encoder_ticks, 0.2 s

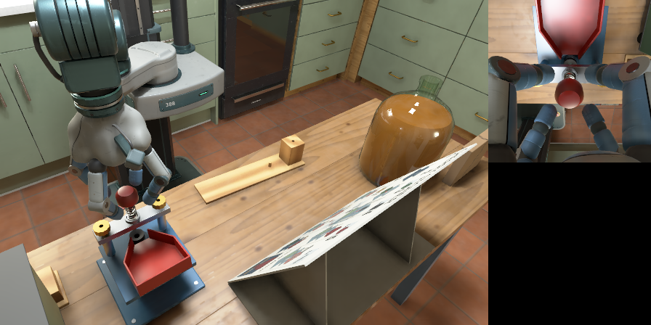R joints 65 -46 26 81 -2 72 120, 533 -287 950, 3 1 -100, -73 -69 -3, 54, tips 0 -37 157, 37 0 157, 0 36 157, -36 0 157. Torso joints 518. Base. Camera 930 -387 1354, -57 49 -66, 62 78 5
2792,1521,2339,2969,2021,2872,3410,54,0,-37,157,37,0,157,0,36,157,-36,0,157,518,0,0,2048

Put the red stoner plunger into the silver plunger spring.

2785,1530,2323,2954,2019,2899,3410,54,0,-37,157,37,0,157,0,36,157,-37,0,157,518,0,0,2048
